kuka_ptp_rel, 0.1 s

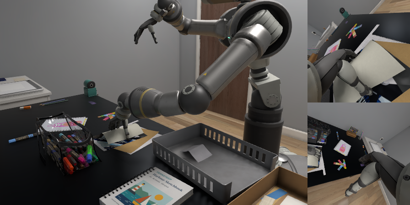R joints 108 47 -67 121 -113 98 -113, 578 -136 391, 0 0 -100, 100 0 0, 81, tips 13 -10 103, 18 89 104, 3 90 105, -11 90 102, -24 88 86. L joints 63 33 -63 77 64 -47 -16, 665 111 8, -1 2 -100, -65 76 2, 81, tips 13 13 101, 17 -96 99, 3 -100 99, -11 -96 99, -23 -93 82. Torso joints 205. Camera 393 1075 467, 12 -94 -30, -99 -12 -3

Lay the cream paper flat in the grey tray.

L: PTP_REL {A1 -0.01, A2 0.04, A3 0.00, A4 0.08, A5 -0.02, A6 -0.03, A7 0.05}
L: SET_thumb({thumb_x 0.0, thumb_y -1.3, thumb_z 0.9})
L: SET_little({little_x 0.1, little_y 2.1, little_z 0.8})
